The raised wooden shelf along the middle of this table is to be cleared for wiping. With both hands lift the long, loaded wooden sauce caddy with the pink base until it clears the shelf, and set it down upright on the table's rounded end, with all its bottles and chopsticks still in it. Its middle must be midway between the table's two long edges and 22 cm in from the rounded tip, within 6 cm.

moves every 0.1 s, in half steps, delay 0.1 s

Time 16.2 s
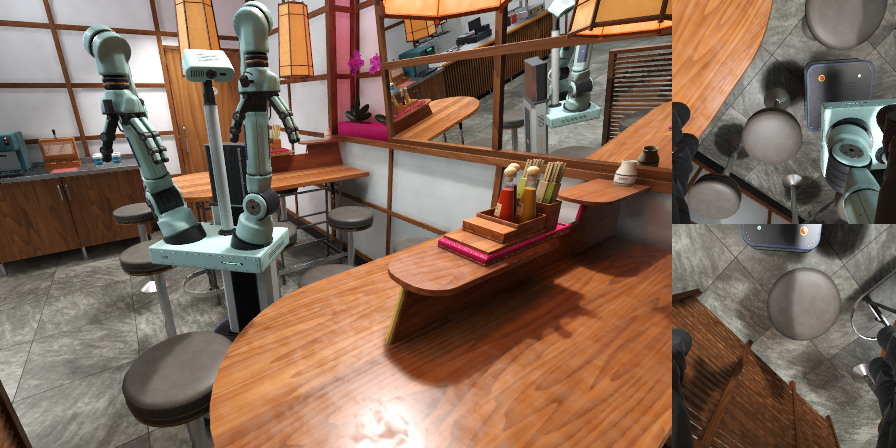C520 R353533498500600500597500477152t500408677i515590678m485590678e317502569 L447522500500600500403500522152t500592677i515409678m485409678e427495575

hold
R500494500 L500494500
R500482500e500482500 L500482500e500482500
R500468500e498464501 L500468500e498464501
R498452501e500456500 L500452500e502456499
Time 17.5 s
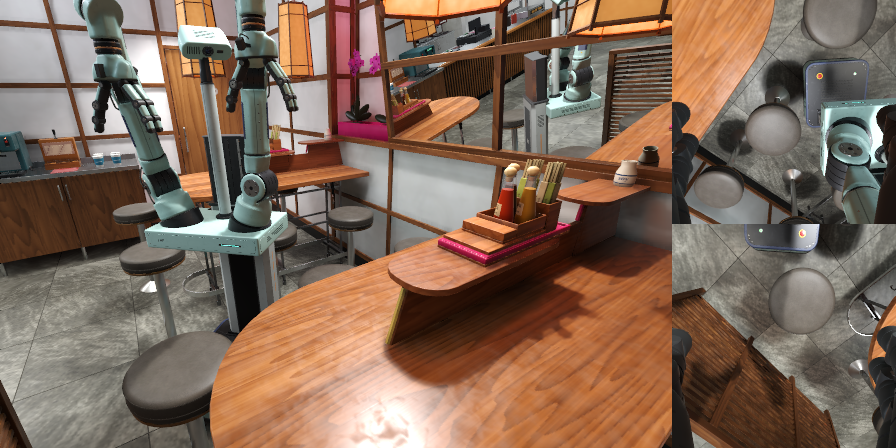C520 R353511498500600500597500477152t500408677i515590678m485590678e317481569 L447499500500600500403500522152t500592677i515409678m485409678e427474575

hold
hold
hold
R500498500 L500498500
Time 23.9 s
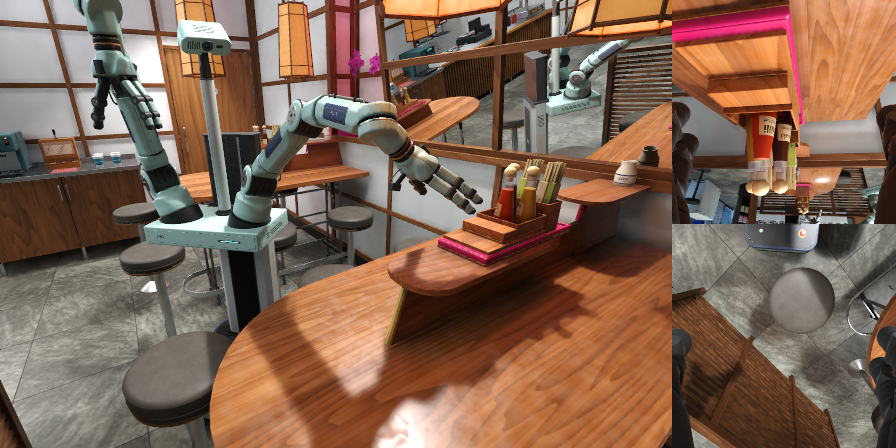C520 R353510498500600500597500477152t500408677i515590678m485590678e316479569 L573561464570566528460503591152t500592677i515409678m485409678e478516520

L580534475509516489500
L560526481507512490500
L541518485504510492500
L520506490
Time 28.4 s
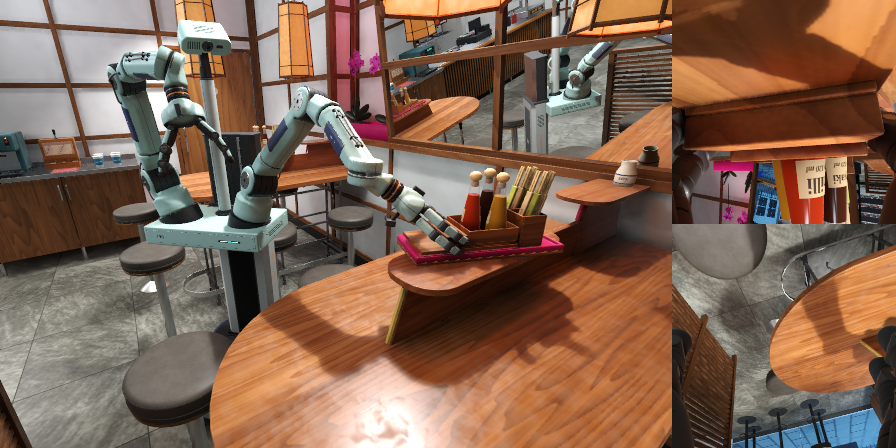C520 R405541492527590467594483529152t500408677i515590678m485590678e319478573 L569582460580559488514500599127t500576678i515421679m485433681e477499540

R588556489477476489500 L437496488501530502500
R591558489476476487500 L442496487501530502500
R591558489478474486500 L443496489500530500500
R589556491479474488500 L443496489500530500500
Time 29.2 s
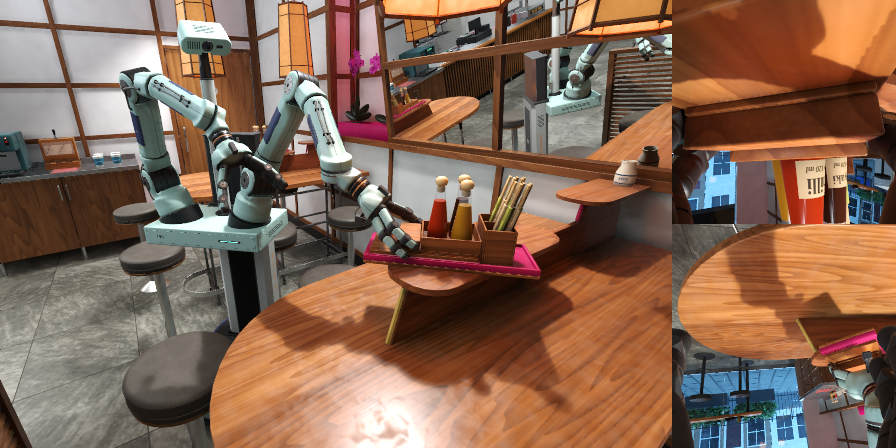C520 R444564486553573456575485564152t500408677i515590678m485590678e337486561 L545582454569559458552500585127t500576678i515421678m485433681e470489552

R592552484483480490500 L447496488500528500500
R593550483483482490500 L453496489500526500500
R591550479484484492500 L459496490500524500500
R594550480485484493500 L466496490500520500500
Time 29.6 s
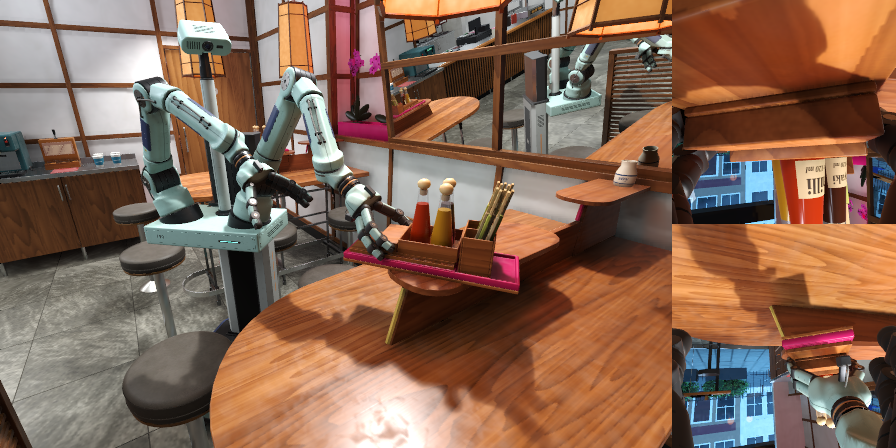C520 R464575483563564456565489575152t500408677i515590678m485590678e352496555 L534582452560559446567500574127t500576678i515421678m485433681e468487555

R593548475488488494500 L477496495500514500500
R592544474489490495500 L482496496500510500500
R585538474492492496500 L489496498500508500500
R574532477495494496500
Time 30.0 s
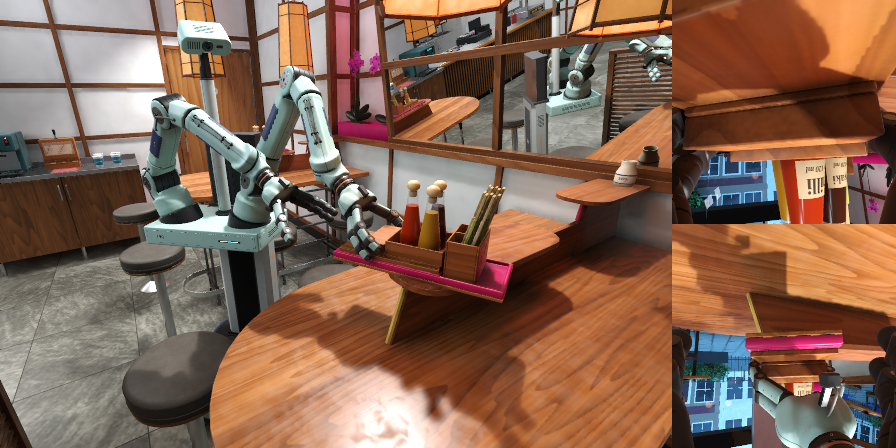C520 R484585478568559457558493581152t500408677i515590678m485590678e366511548 L530582450555559441573500568127t500576678i515421678m485433681e467486557

R554522479496498498500
R536514484
R520506493
R505502497499500498500
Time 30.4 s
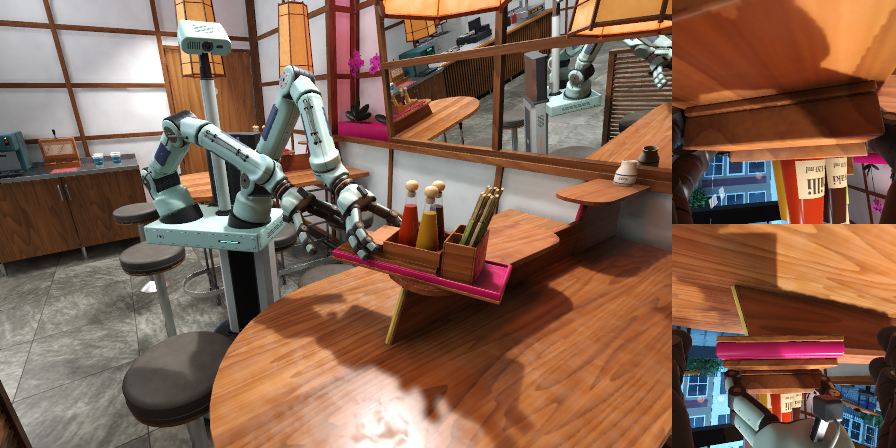C520 R495589474569558457556493582152t500408677i515590678m485590678e372520545 L530582450555559440574500568127t500576678i515421678m485433681e467486557

hold
hold
hold
L498496501
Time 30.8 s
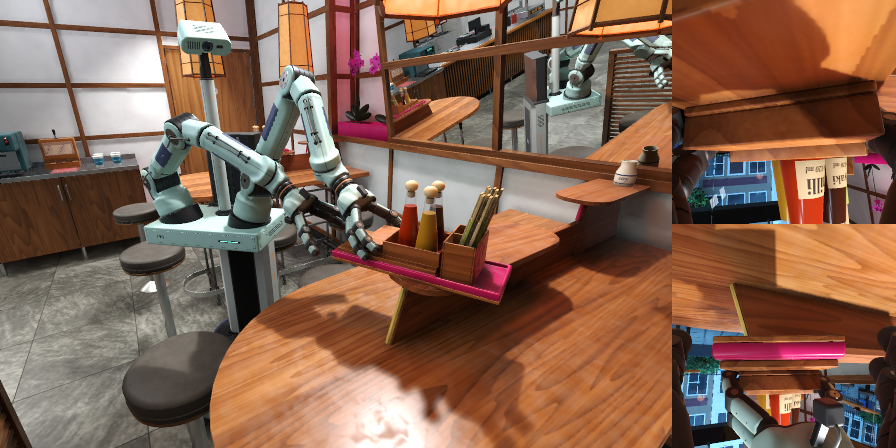C520 R495589474570557457556493582152t500408677i515590678m485590678e372520545 L530582450554559440574500567127t500576678i515420678m485433681e467486557

L498494501
L498492501
hold
hold
R507498495 Lt500482502i500514502m500507500
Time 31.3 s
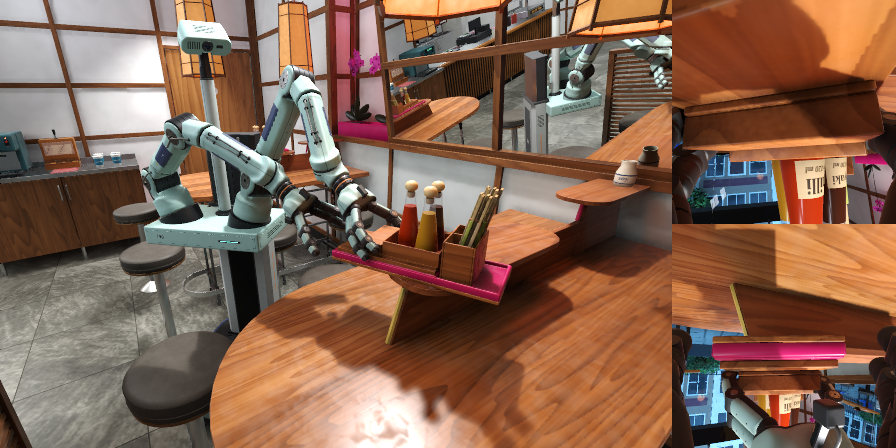C520 R495589474570557457556493582152t500408677i515590678m485590678e372520545 L530582450554559440574500567127t500575678i515420678m485432681e467486557

R518498487 Lt500498500i500501500m500501500
R527500479 L497492502t500501500i500500501m500500501
R533500474 L500492500500500500500t500501500i500500501m500500501
R536500474 L511494495502494503500t500501500m500500501
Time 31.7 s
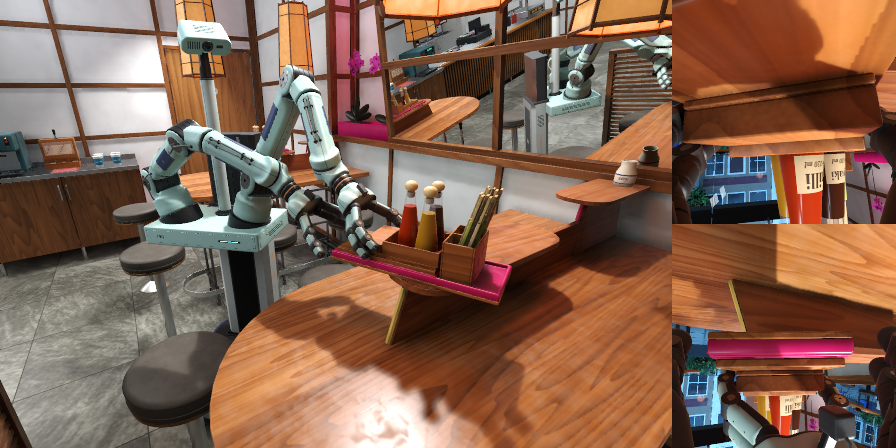C520 R500589470570557457556494582152t500408677i515590678m485590678e375529541 L530581450555558440574500567130t500578677i515419678m485431681e467485557

R536500474 L526494484503486505500i500499500m500499500
R529500479 L537492473505482504500t500504500i500496500m500496500
R520500486 L546492467506480505500t500508500i500493500m500490499e526526467
R513498494t500503500i500497500m500497500 L550492464505480507500i500494500m500489498
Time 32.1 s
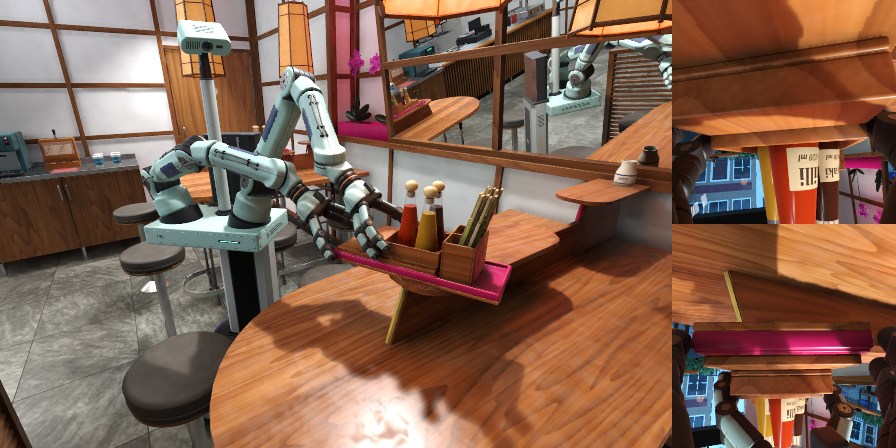C520 R506589466570558457556493583152t500408677i515590678m485590678e381541540 L537579445559562449565500576140t500582677i515414678m485426681e470489552

R505500497t500507500i500493500m500493500 L557494462503482505500t500504499i500499500m500491498
Rt500509500i500491500m500491500 L548496464502486503500i500502500
Rt500503500i500501500m500501500 L536498472504490502500i500503500m500497499
Rt500503501i500499501m500499501 L521498485i500503500m500498499
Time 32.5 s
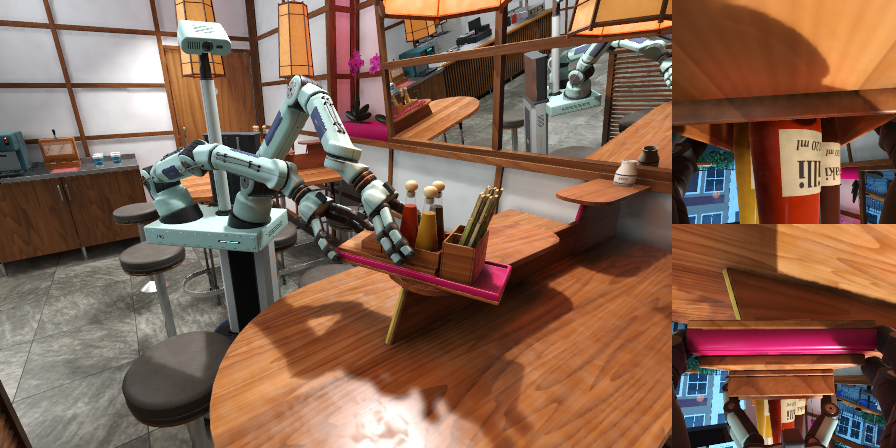C520 R507590465570557457556493582145t500416677i515583678m485583679e382542540 L547579438562566457557500582148t500586677i515413678m485417679e475496543

Rt500505503i500496502m500496502 L508500494500498500500
Rt500507502i500493501m500493501
Ri500495501m500495501
R501498502500498500500t500506501i500495501 L500498500t500496500i500503500m500503500
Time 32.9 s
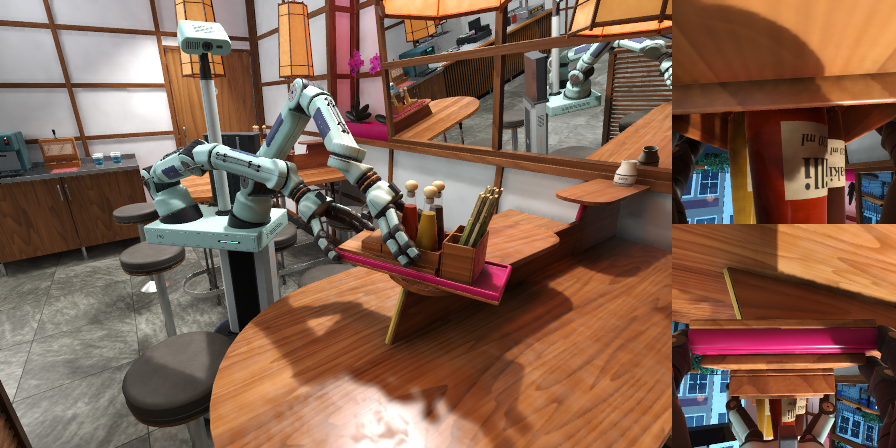C520 R507589465570557457556493582142t500417678i515582679m485580680e382542540 L548579437562566458556500583148t500586676i515416678m485416678e475497542

Rt500507501i500494501 Lt500493500i500506500m500506500
Rm500497500 Lt500490500i500509500m500509500
Rm500496500 Lt500490500i500510500m500510500
Lt500492500i500510500m500510500
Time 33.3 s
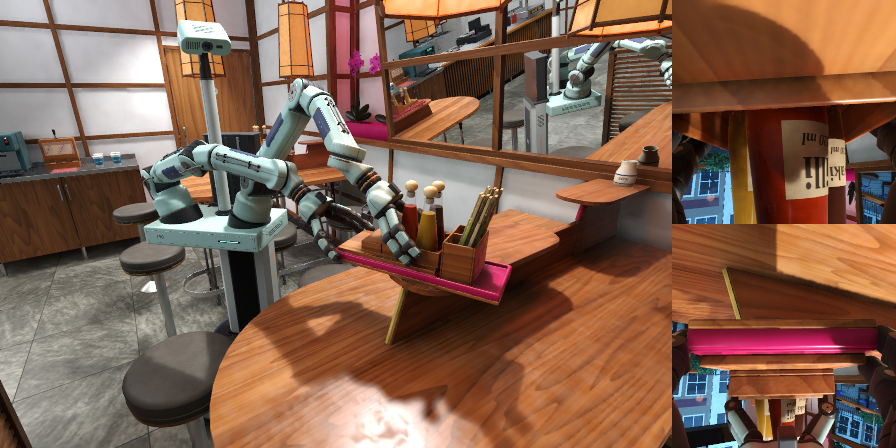C520 R507589465570557457556493583142t500417677i515582679m485580679e382543540 L549579437562566458556500583127t500575677i515425678m485426678e475497542

Rm500497501 Lt500495500i500504500m500504500
Lt500506500i500499500m500499500
Lt500502501i500501500m500502500
Lt500498502i500505501m500505501
Lt500494502i500506501m500506501
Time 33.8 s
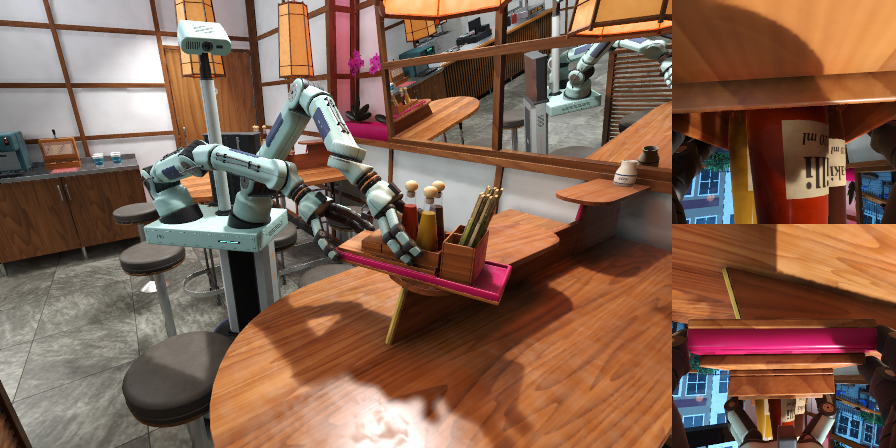C520 R507589465570557457556493583142t500417677i515582679m485580679e382543540 L548579437562566458556500583124t500575677i515429678m485429678e475497542

Lt500495501
Lt500493500i500508500m500508500
L500502503
L500506503
L500510503m500508501
L500512503
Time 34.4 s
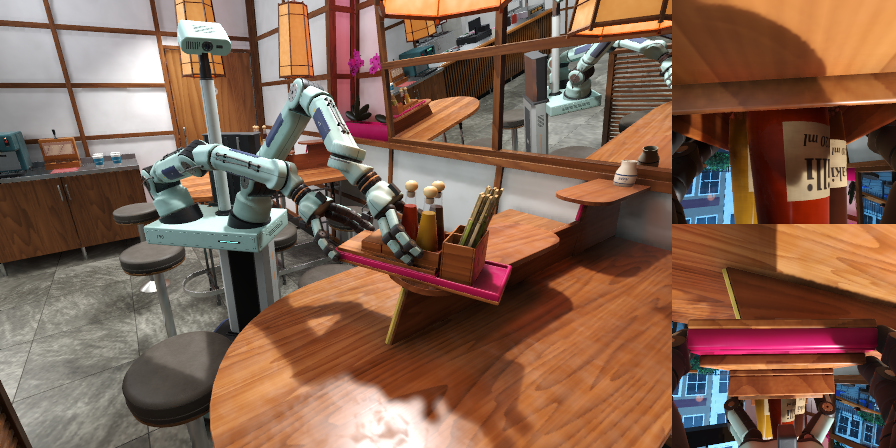C520 R507589465570557457556493583142t500417677i515582679m485580679e382543540 L549579437563566458556500583121t500574677i515430678m485430678e475497542

L500514503
hold
hold
hold
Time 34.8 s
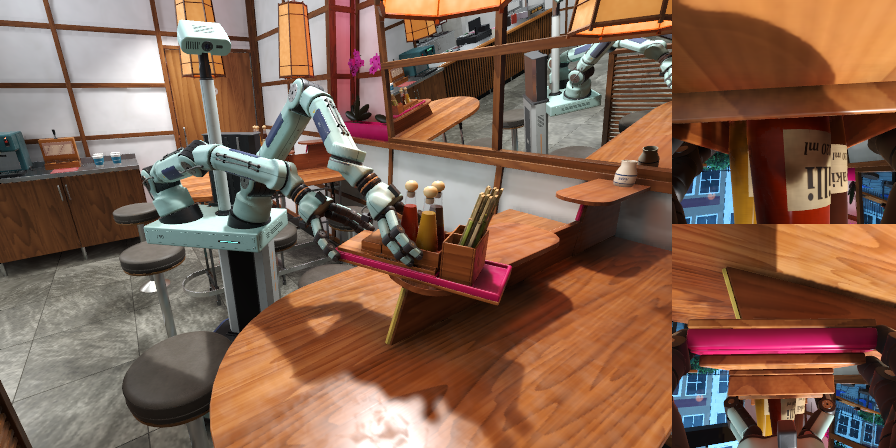C520 R507589465570557457556493583141t500417677i515581679m485579679e382543540 L548580437562565457556500583121t500574677i515430678m485430678e476497542

Rt500516504i500489503m500491502 Lt500485502i500513502m500514502
Rt500527505i500480504m500482503 Lt500474501i500521501m500522501
R500496503t500532504i500476504m500478503 L500502503t500469501i500525501m500526501
R498492504t500533504i500475504m500477503 L498492504t500468500i500528500m500528500
R498482504t500533503 L496480505
R495470503 L495468503
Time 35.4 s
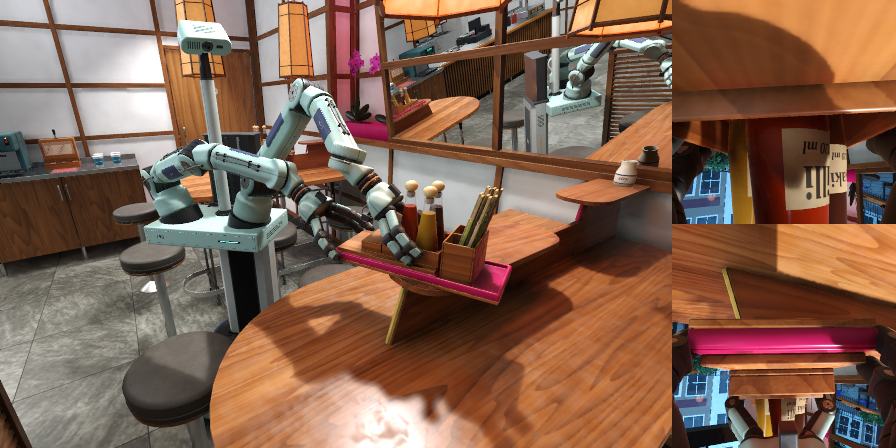C520 R507589466570558458556493583139t500419678i515581679m485579679e381542540 L549579437562566458556501583119t500572677i515431678m485431678e475497543

R492460506t500532503 L491454504
R490456507 L486444505
R490456507 L485434506
R492458506 L487440506
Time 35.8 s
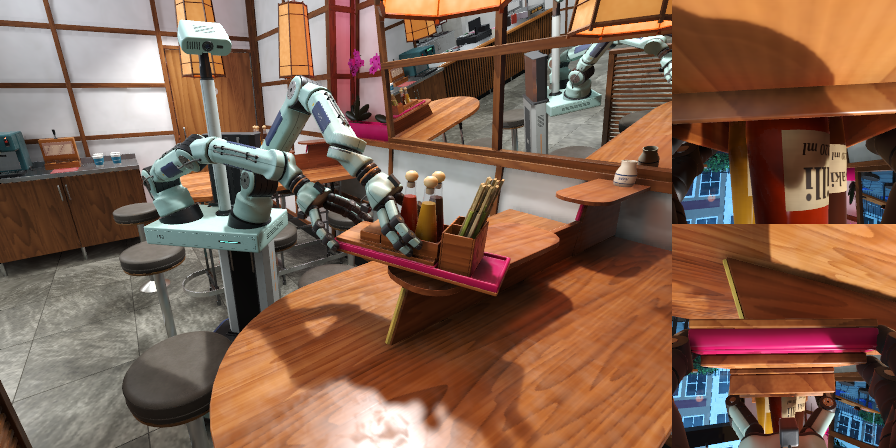C520 R505580467570557458556493583139t500419677i515581679m485579679e380537541 L547571438562566458556500583119t500572677i515431678m485431678e473494545

R493466505 L491452504
R493472505 L493466505
R495482503 L493474505
L493480505
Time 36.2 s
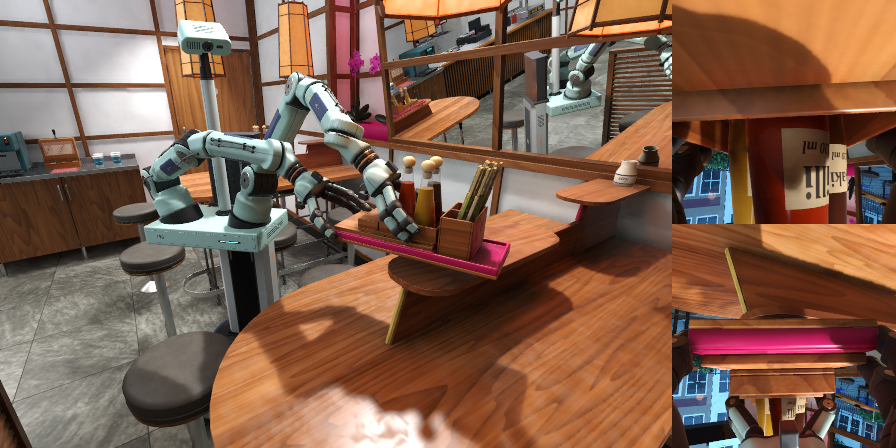C520 R505575467570557458556493583139t500419677i515581679m485579679e379534542 L546565439562566457556501583119t500572677i515431678m485431678e472492547

R497496502
hold
L496492501
R494498499498500501500 L490492497
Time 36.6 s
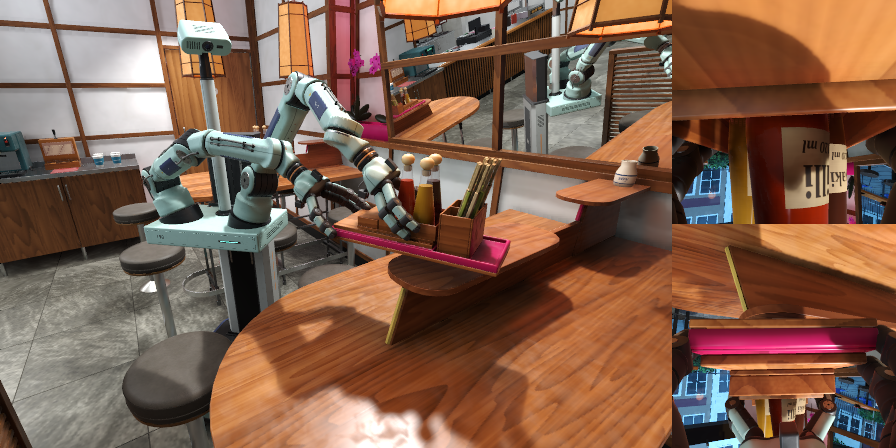C520 R505575467570557458556493583139t500419677i515581679m485579679e379534542 L546565439562566457556501583119t500572677i515431678m485431678e471492547

R487498495498502501500 L481490491502502499500
R477498489498504501500 L470490482502504499500
R467496482498506501500 L459490473499506498500
R457496474498508501500 L446490462500508500500
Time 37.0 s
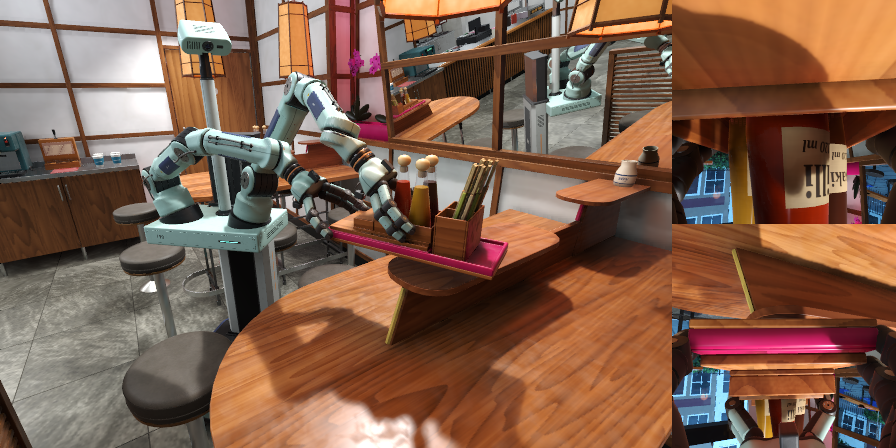C520 R501575464569557455558493581139t500419677i515581679m485579679e376531541 L542565435561566455559501581119t500572677i515431678m485431678e471492546

R448498468498510501500 L435490450502510499500
R443496462498512501500 L426490445502512499500
R438498458498514501500 L420492439502514499500
R437498456498514501500 L419490438502514499500e497516468
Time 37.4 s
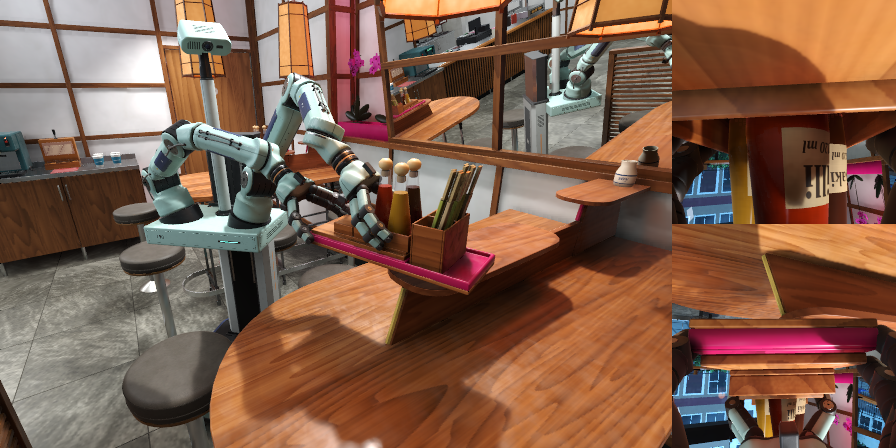C520 R489575456564557449566493575139t500419677i515581679m485579679e370524540 L527565423556566450566501575119t500572677i515431678m485431678e470493541

R437498456498514501500 L417490439500514497500e497516465
R437498456498514501500 L417492439499514498500
R439496455498514501500 L418492436500514500500
R439502455500514503500 L418496436502514499500
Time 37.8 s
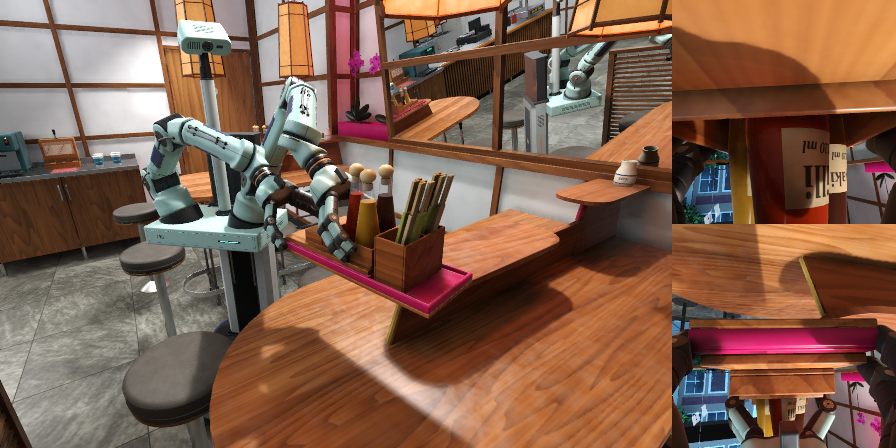C520 R476574445559557442573493568139t500419677i515581679m485579679e365520539 L510565409551566444574500568119t500572677i515431678m485431678e469497534

R440512454500514503500 L418504436502514499500
R443528457498514501500 L422520443499512498500
R448544461498512501500 L428538448499512498500
R458564469498510501500 L440556457499510498500
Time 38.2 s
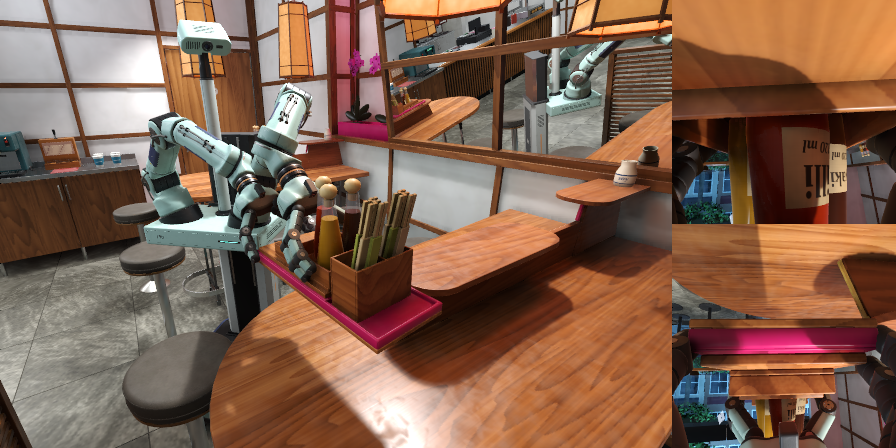C520 R464580435553557437580492560139t500419677i515581679m485579679e363520537 L494571395545566439580500560119t500572677i515431678m485431678e466503524

R468582476500508503500 L454574466500506500500
R480594485 L470586479500504500500
R491600494498502501500 L485592493e507540465
R496604501 L491592501e510540469
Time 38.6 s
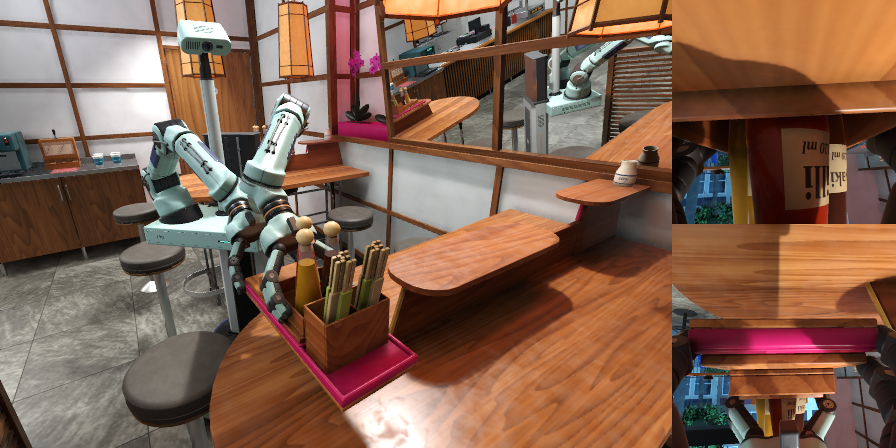C520 R459599431550557435582492556139t500419677i515581679m485579679e367526536 L487590389542566438583500556119t500572677i515431678m485431678e466511515

R499602506 L496594505e507540468
R501594504 L498586504e502536469
R501586504 L495576503
R501570504 L496560505
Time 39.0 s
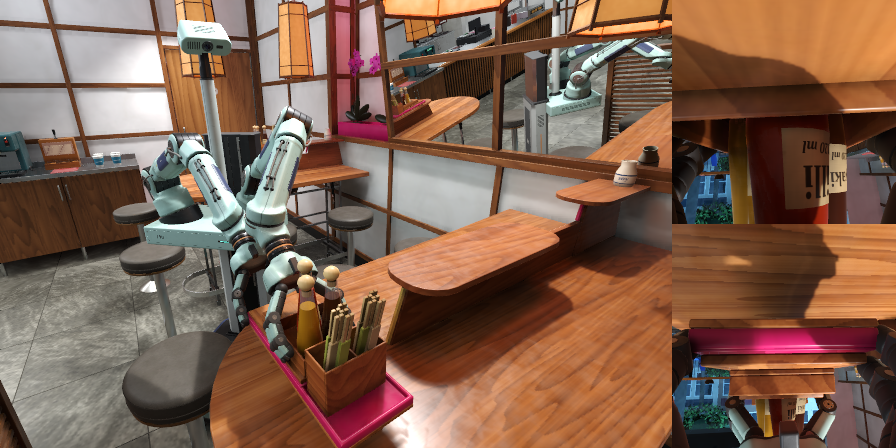C520 R459620431550557435582492556139t500419677i515581679m485579679e377536538 L487610389542566438583500556119t500572677i515431678m485431678e467519509

R499556506 L496546505
R501540504 L498532504
R501528504 L498518504
R500518503 L498510504
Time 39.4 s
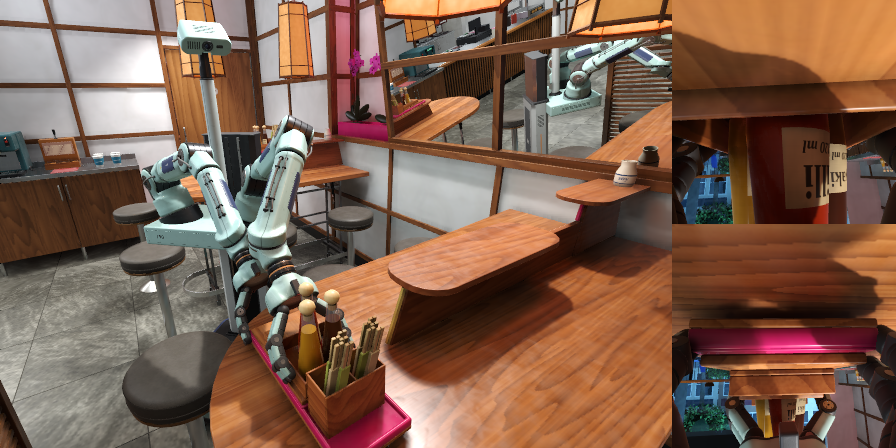C520 R459630431550557435582493556139t500419677i515581679m485579679e381543539 L487620389542566437583500556119t500572677i515431678m485431678e468524506

R498514504 L495506503
R498510504 L495502503
hold
hold
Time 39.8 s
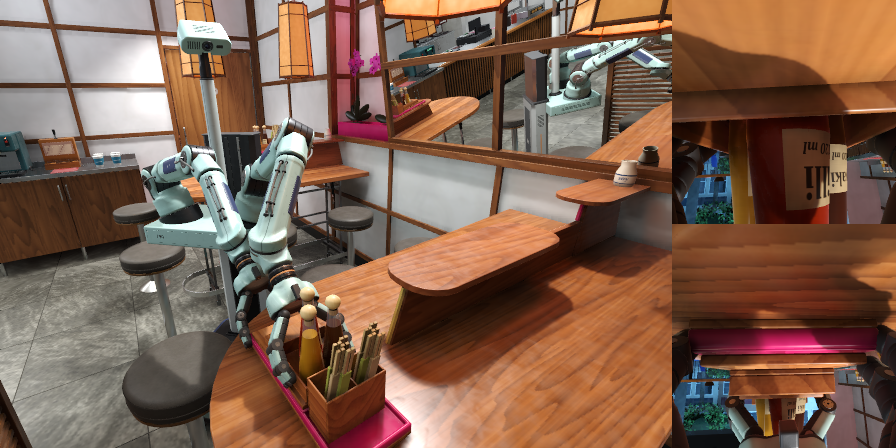C520 R459631431550557434582493556139t500419677i515581679m485579679e382545540 L487621389542565437583501556119t500573677i515431678m485431678e468525506

Rt500516503i500487503m500488502 L497502502502500499500t500484501i500514501m500514501
R500506503t500499500i500500501m500499500 Lt500499500i500500501m500500501
R500504503i500501500m500501500 L497500502t500501500i500499500m500499500
hold
Rt500501500i500501500m500501500 L497500502i500499500m500499500
R498500501t500500501 L498500501t500500501
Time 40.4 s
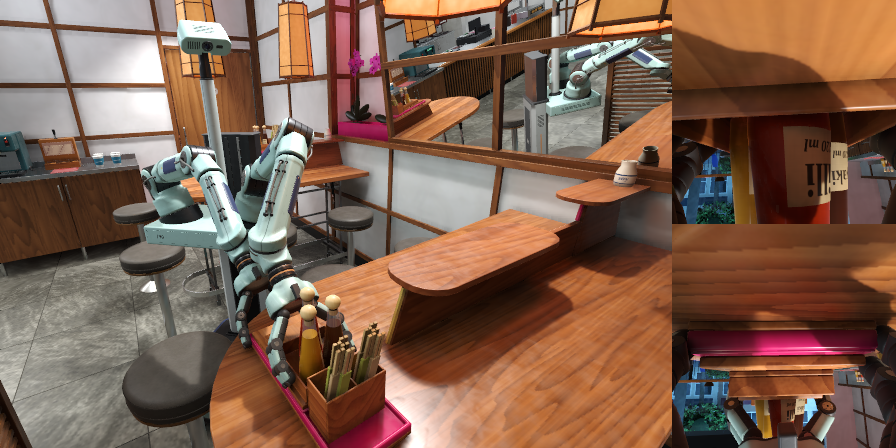C520 R459631431549557434582493556144t500416677i515583679m485581679e382545539 L487621389542565437583501556124t500575676i515429678m485429678e468525506

R498498501t500496501i500504501m500505501 L498498501t500503501i500495500m500495500
R500494503t500493501i500506500m500508500 L498496504t500507500i500492500m500492500
R494488509t500493499 L494492512t500511500i500490500m500490500
R486482518i500502499m500503499 L488484521t500508500i500489500m500490500
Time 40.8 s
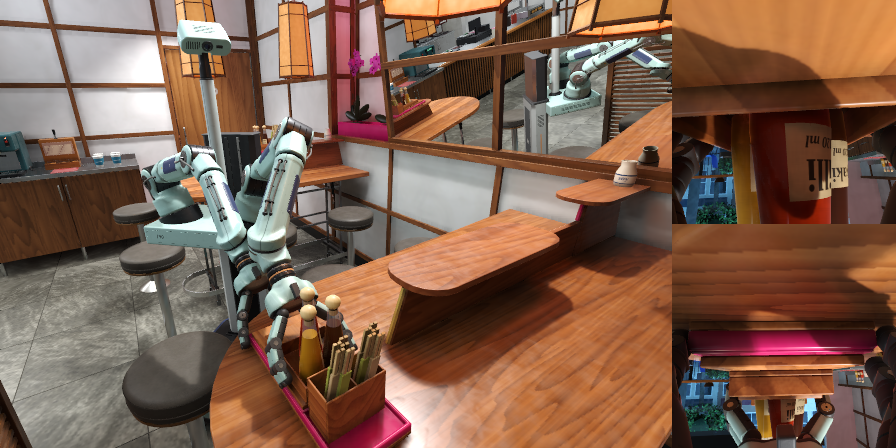C520 R458630432549557434582493556152t500409677i515590679m485589679e382543540 L487620390542566437583500556140t500583677i515421678m485421678e467524506

R478470531t500499499 L479472532t500509500i500490500m500490500
R471462543m500501499 L471462543i500492500m500492500
R465450554i500501500 L464450553i500496500
R456444563 L458442562
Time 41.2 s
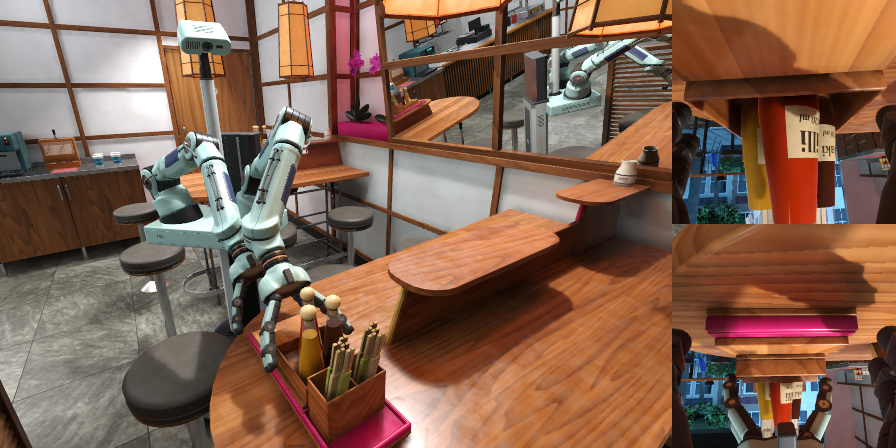C520 R453623440550557434582493556152t500408676i515590678m485590678e384531550 L481613399542565437583500556152t500592677i515409678m485409678e466514512

R453438568e488412563 L454438567
R451438569 L451438569
R453438568 L453438568
R456440566 L456440569
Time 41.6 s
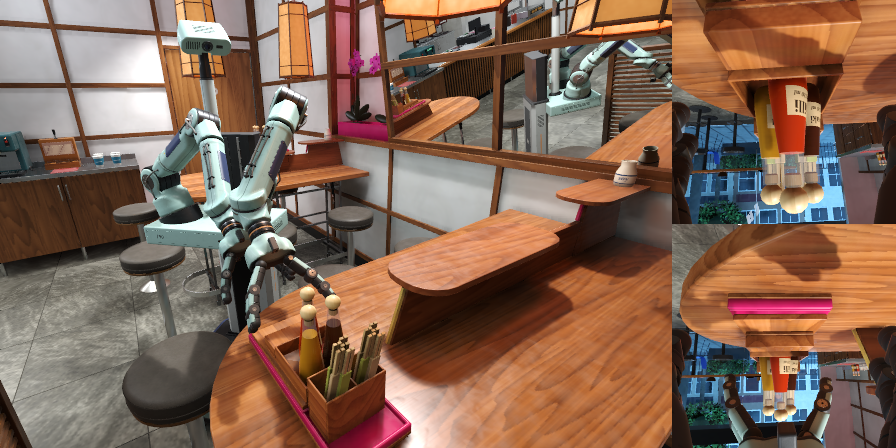C520 R443610455550557434582493556152t500408676i515591678m485590678e381513564 L471599413542565437583500556152t500592677i515409678m485409678e463500524

R461446559 L460446561
R464454550 L466454552
R473466539 L472466537
R481476526 L481476526
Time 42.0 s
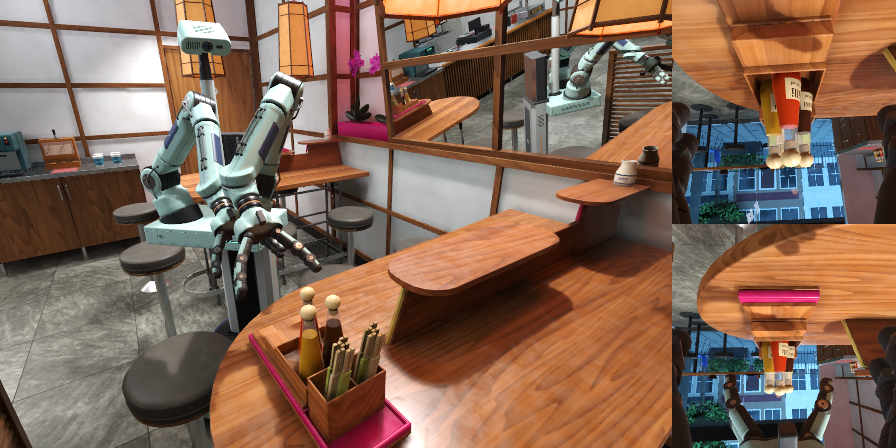C520 R435600466550557434582493556152t500408676i515591678m485590678e376502574 L463589424542565437583500556152t500592677i515409678m485409678e459491535

R492488513 L492488513
hold
R500500500
hold
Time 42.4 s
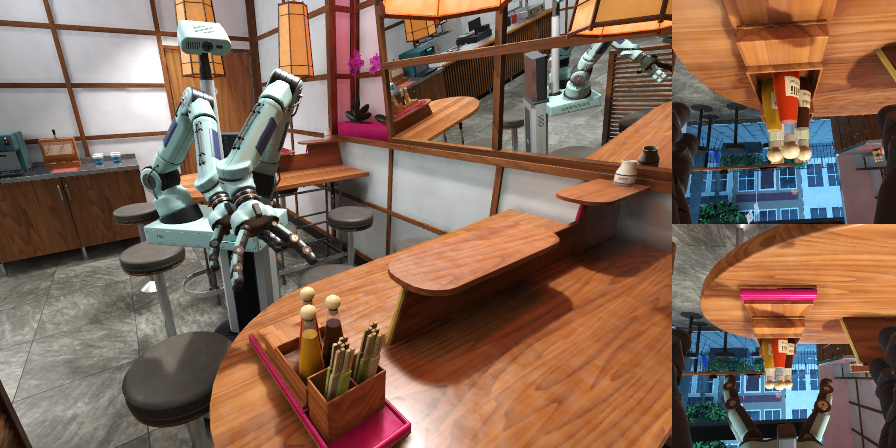C520 R434598467549557434582493556152t500408676i515591678m485590678e375500575 L463588426542566437583500556152t500592677i515409678m485409678e459490537

hold
hold
L500502500
L500504500
hold
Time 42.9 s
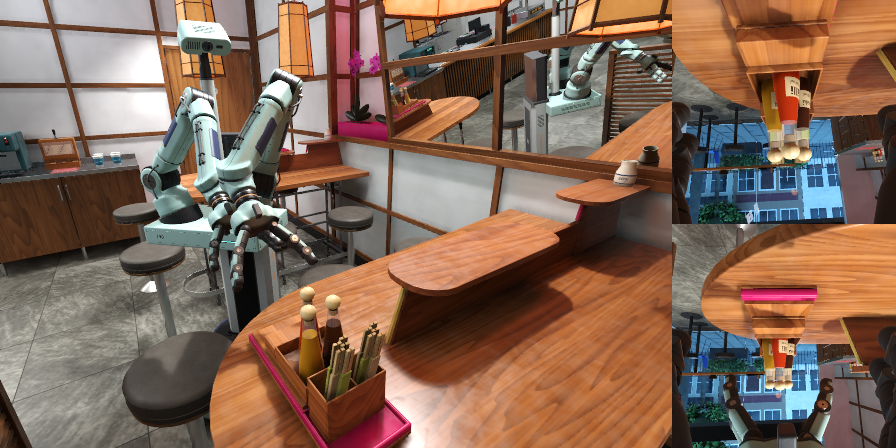C520 R434598467549557434582493556152t500408676i515591678m485590678e375500575 L462588426542566438583500556152t500592677i515409678m485409678e459490536

hold
hold
hold
hold
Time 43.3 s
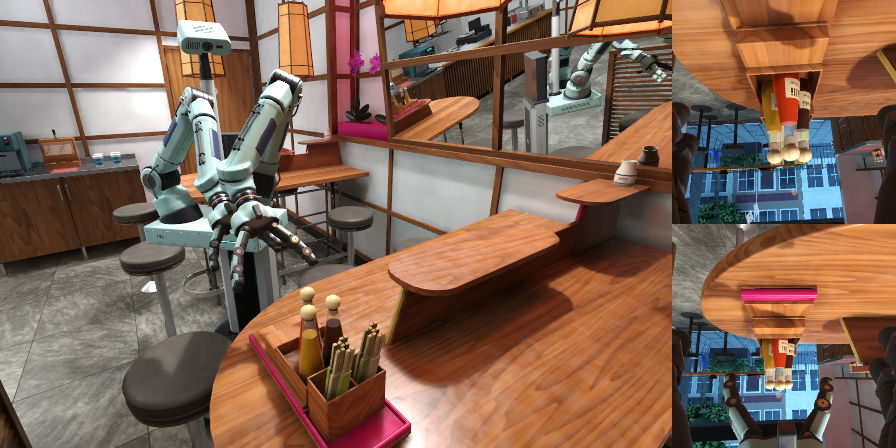C520 R434598467549557434582493556152t500408676i515591678m485590678e375500575 L463589426542566438583500556152t500592677i515409678m485409678e459490536

hold
hold
hold
hold
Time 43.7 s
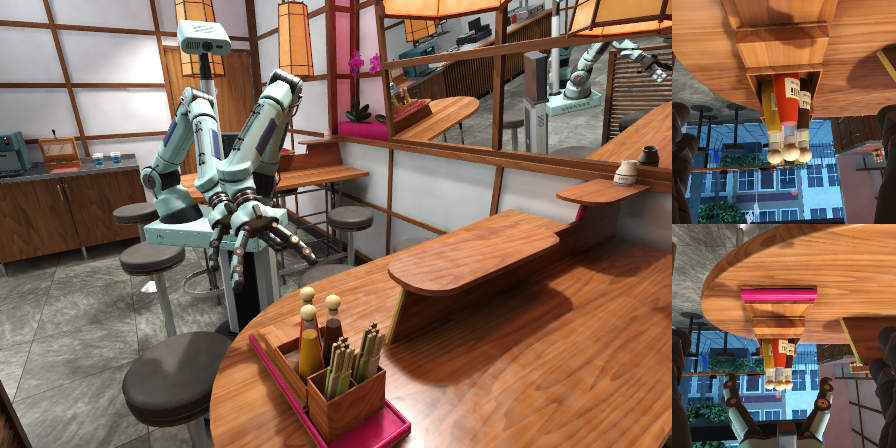C520 R434598467549557434582493556152t500408676i515591678m485590678e375500575 L463588426542566438583500556152t500592677i515409678m485409678e459490536

done
